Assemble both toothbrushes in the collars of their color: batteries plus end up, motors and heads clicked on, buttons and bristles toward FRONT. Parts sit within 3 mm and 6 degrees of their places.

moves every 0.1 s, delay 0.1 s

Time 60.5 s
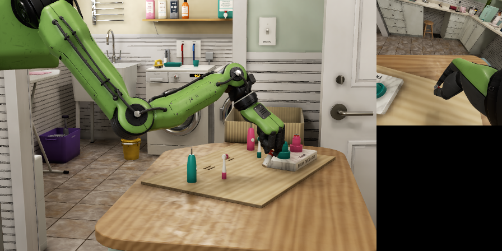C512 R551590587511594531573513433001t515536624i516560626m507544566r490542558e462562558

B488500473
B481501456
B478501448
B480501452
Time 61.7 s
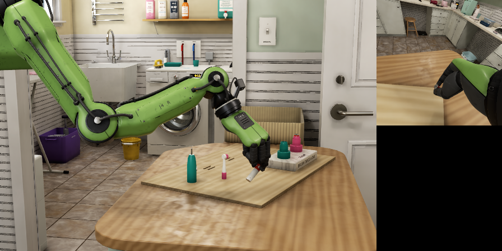C512 R537589553516594529561513422001t516537624i515560626m507544567r490542559e444562539

hold
hold
hold
R504498510502499498500
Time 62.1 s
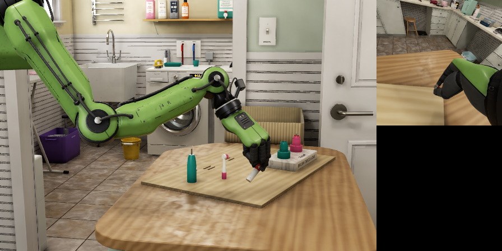C512 R537589553516594529561513422001t516536624i515560626m507544567r490542559e444562539

R510496522505497495500
R514495532507495493500
R516494538508495492500
R517492542509494490500
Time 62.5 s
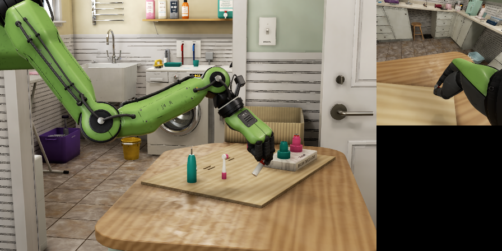C512 R542588563522591536566514426001t516536624i515560626m507544567r490542559e445562544

R518491545510494489500
R518492546510494490500
R517491547510494490500
R517491547510494489500t500507497
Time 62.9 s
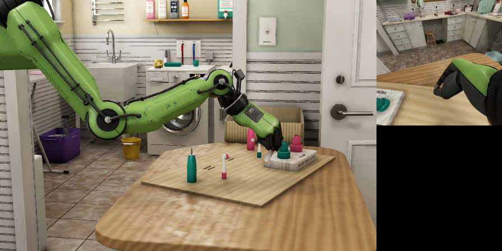C512 R551584583531581550574513434001t516536624i515560626m507544567r490542559e447562554

R516491547510494489500t500508497i501491498m500500499r500500499
R515491546509494489500t500507498i501493498
R514491544509495490500t500508498i501491498
R512493539508496491500t501509497i502490497m500501499r500501499
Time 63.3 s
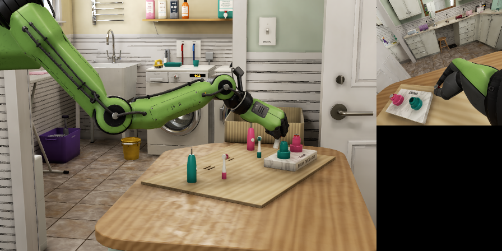C512 R558579603538567563581508442001t515537624i515560626m507544566r490542559e449561564

R510494533507497492500t501510497i502489497m500501498r500501498
R508497526505497493500t501511496i502488496
R506498520504498495500t501508498i501492498m500500498
R502499511503499497500t501506498i501493498m499500500
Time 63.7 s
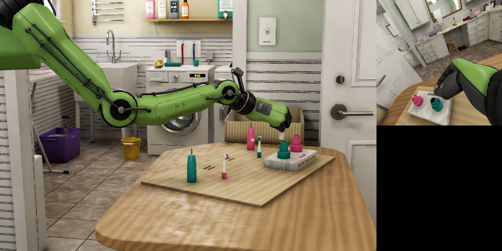C512 R563577617542557571585504447001t515537624i516560626m507545564r490543557e451558572

R501499504m500499501r500500501
R500500500m500499502r500499502
hold
hold
R502499507502499498500
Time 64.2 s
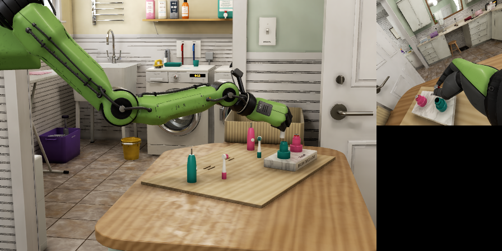C512 R564577619543555572585503447001t515536624i516560626m507544565r490542558e452557574

R505498514503499495500
R505501516504499495500
R503506512503499496500
R501509507502499497500
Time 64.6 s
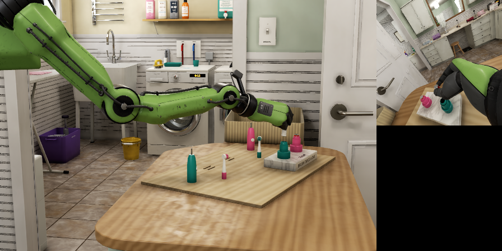C512 R565576623544550575586501449001t515536624i516560626m507544566r490542559e453556576

R500508503
R499505501
hold
hold
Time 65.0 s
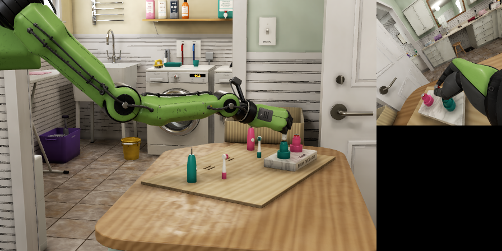C512 R566580625545547576586499449001t515536624i516560626m507544566r490542559e453555577

hold
hold
R500500500501500499500
R499502499502500497500
R498503499502500496500
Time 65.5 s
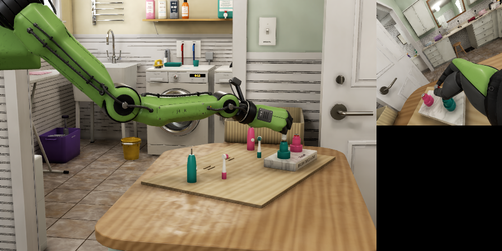C512 R566580625546546576586499449001t515536624i516560626m507544566r490542559e453555577

R499503500
R500503501
R501504501
R500504501
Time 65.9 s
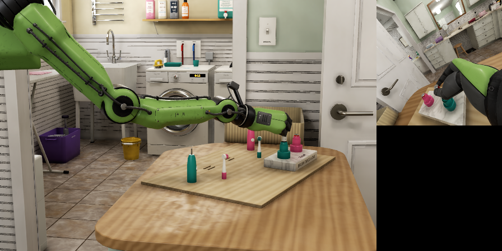C512 R565581625547544577586497449001t515536624i516560626m507544566r490542559e452556577

R500504500
R500505500
R500505500
R500505500
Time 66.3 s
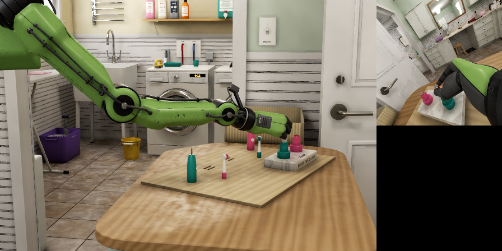C512 R565583625547544577586497449001t515536624i516560626m507544566r490542559e453555577

R500505500
R500505500
R500505500
R500506500
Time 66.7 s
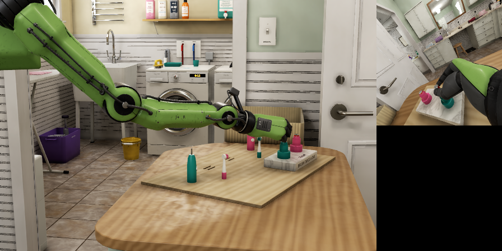C512 R565585625547544577586497449001t515536624i516560626m507544566r490542559e453555577

R500505500
R500505500
R500505500
R499506500
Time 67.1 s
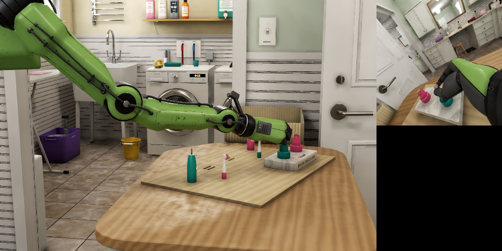C512 R566588625547544577586497449001t515536624i516560626m507544566r490542559e454554577

R499506500
R500504500
hold
hold
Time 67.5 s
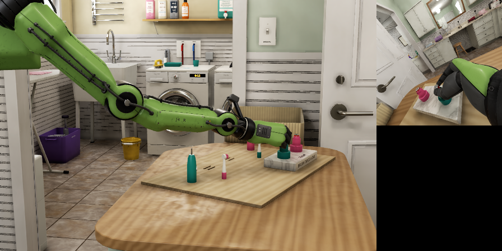C512 R565590625547544577586497449001t515536624i516560626m507544566r490542559e454554578

hold
Rt501503499i500497499
Rt499500500i500499500
Rt500498500i500501500
Rt500497500i500503500
Rt501496500i500504500
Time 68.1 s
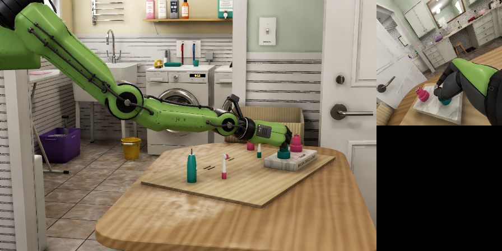C512 R565590625547544577586497449002t515535624i516561627m507544566r490542559e454554578

Rt500492500i499508499m500500502r500499502
Rt500494500i499505499m500501504r500499504
Rt500495500m500500504r500499505
Rt500498500m499501504r500500505
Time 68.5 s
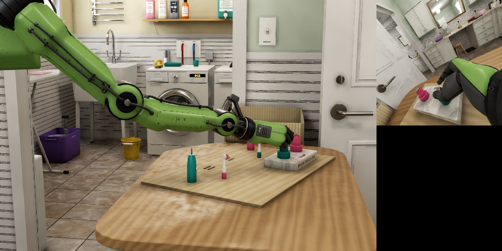C512 R565590625547544577586497449012t515528624i515568626m507544568r490541560e454554578

Ri500499500m499500502
Rm500500502r500500502
Rm500500502
R499498499m500500502
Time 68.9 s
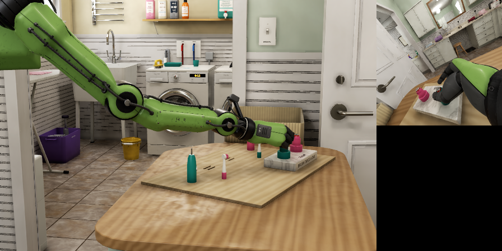C512 R565590625547544577586497449014t515526624i515568626m506544571r490540565e454554578

R499494497m500500502
R497489495498500500500
R494483493496499500500m500500502
R488482490492498501500m500500501
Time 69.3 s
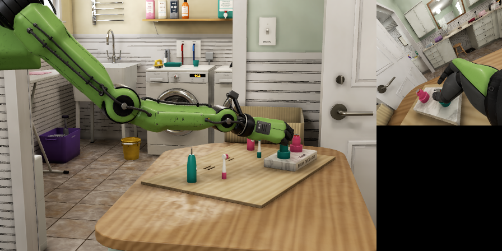C512 R564586624547545576586496449014t515526624i515568625m506544573r490540566e453556577

R480486487487496501500
R474490484484495502500
R470493483483494503500
R468495483482494503500
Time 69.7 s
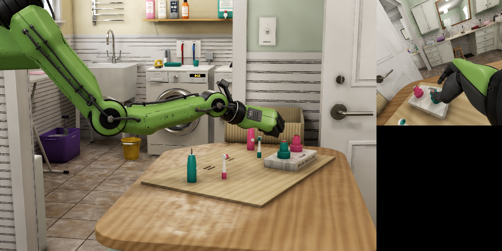C512 R555581617541561568589489455014t515526624i515567625m506544574r490540566e445563572

R466496483483493503500
R467497483484493503500
R469497484485493503500
R473498486487494503500
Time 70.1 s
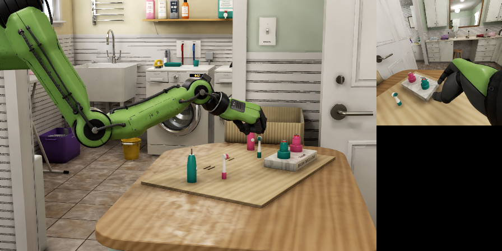C512 R540580609532578554593484468014t515526624i515567625m506544574r490540566e436569567

R478498489490495503500
R485499493493496502500
hold
hold
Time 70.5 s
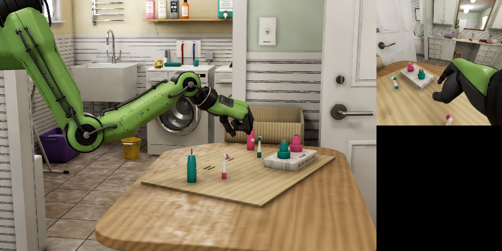C512 R532580605526586545596484476014t515526624i515567625m506544574r490540566e432571564

hold
R500500501500500500500
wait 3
Rt500499501i500502501m500500501
Rt500491502i500511502m499501512
Rt500478502i503523502m498512533
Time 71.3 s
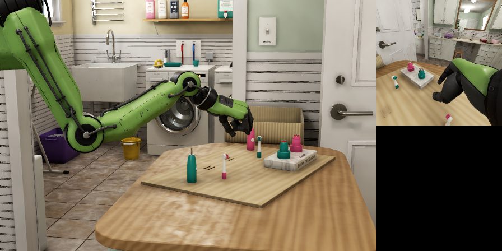C512 R532580605526586545596484476015t515526624i515568626m506544574r490540566e431571564

Rt500468499i506531499m497541547
Rt500470497i506526497m500560538
Ri506516496m502546517
Rm503528502
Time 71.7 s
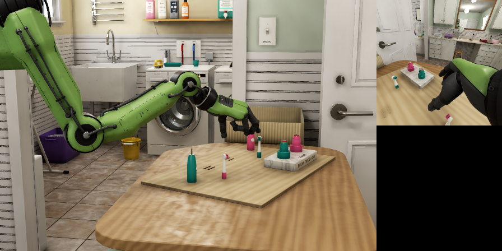C512 R532580605526586545596484476077t515496625i520599626m504578623r490540566e431571564

hold
Ri501503499
hold
hold
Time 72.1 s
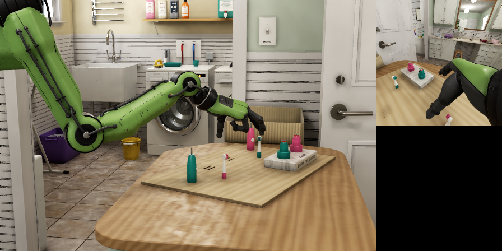C512 R532580605526586545596484476096t515488623i523602625m507606625r490540566e431571564

hold
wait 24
R493499496497498501500t500510501i500495500m500494500
R485499492493496502500t500516501i500489500m500488500
R477498487490495503500t500515501i500490500m500488500
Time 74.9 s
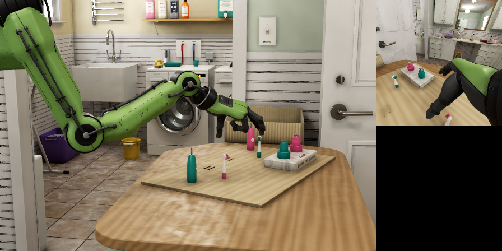C512 R531580604525587544596484477096t515490623i523602625m507605625r490540566e431572564

R472497484488493503500t500512500m500488500
R469496483487492504500t500514500i500492499m500488500
R467497482486492504500t500514500i500489500m500488500
R467497481485491505500t500511500i500489500m500488500
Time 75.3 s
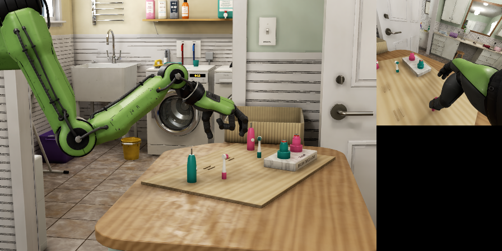C512 R519579598517594530598486489066t515508624i523591626m507589625r490540566e427574561

R468498481485491505500t500503500i500488500m500489500
R471500483487491505500t500502500i500495500m500495500
R474502486489492505500t500502500i500495500m500496500
R480504490491492504500i500499500
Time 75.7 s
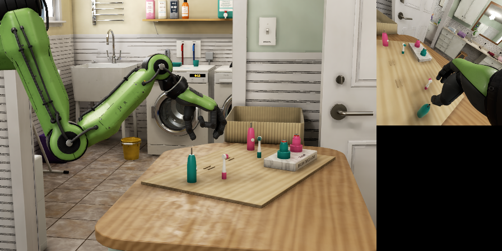C512 R505579589507599512600492504043t515517624i523576626m507576625r490540566e422575557

R486506493492493504500t500501500i500498500
R492507496495495503500t500504500i500497500m500498500
R496507499497497502500t501500500i500499500m499500500
R498504500t500499500m500501500
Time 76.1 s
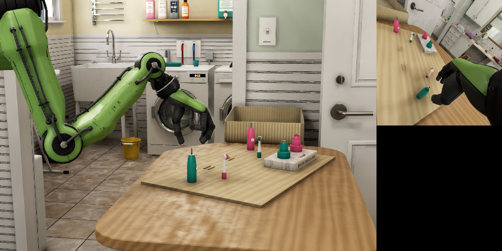C512 R498581586501600501599498515039t515520624i523574626m507574625r490540566e420576555

Rt500498500m500501500
hold
hold
hold
R500509502500498500500
